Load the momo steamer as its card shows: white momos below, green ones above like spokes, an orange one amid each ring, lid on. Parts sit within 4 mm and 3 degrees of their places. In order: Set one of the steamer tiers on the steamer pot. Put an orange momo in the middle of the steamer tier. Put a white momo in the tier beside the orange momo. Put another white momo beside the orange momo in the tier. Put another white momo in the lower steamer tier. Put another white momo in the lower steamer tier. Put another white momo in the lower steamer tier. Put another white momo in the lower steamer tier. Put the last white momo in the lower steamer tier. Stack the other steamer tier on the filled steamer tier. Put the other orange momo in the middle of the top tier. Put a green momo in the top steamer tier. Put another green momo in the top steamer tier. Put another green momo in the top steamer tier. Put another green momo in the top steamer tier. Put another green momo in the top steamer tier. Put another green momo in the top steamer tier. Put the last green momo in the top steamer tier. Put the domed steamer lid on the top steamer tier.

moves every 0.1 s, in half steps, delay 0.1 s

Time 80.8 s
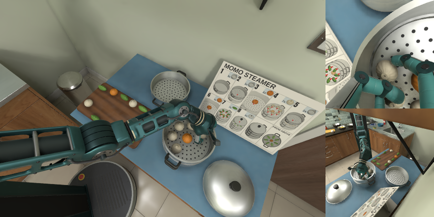C561 R548661305531595497406531511051t500529606i531518652m469518652e457600279

Ri502501501m498501501
Ri499500501m501499501
hold
hold
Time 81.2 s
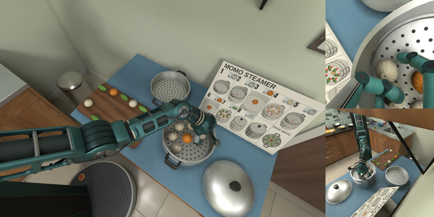C561 R548661305531595497406531511060t500529606i537521652m463522652e457600279

hold
R500490500
R500478500
R500456500
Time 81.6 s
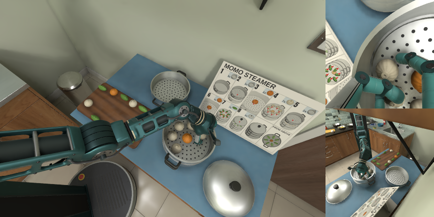C561 R548660305531595497406531511057t500529606i535520652m464521652e456600279

R497440500
R485432508
R469440518500502500500
R444456536
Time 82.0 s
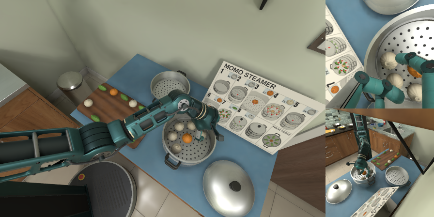C561 R546648306531595497406531511057t500529606i535520652m464521652e455602278

R421474551500504500500
R399492561499504502500
R389498566499506502500
R387500570499506502500
